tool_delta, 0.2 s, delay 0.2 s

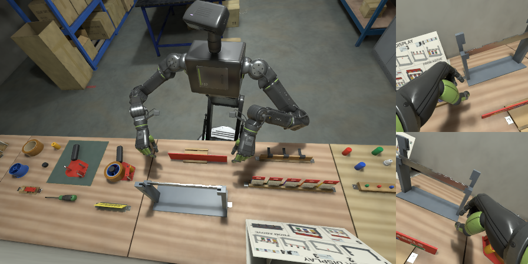R -321 822 443, 29 92 -26, -12 -24 -96, 10, tips 15 29 124, 15 64 126, 6 43 74, -10 40 66, -22 39 60. L 61 807 392, -44 90 -5, 6 9 99, 15, tips 15 -26 124, 15 -68 125, 6 -44 74, -10 -40 66, -21 -40 59. Base. Camera 1011, -11 83 55, 99 13 0

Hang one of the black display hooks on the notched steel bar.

R473480503498501498499t500500500i500500500m500500500r500500499l500500500 L421532489497498500499t500500500i500500500m500500500r500500500l500500499 B500500500
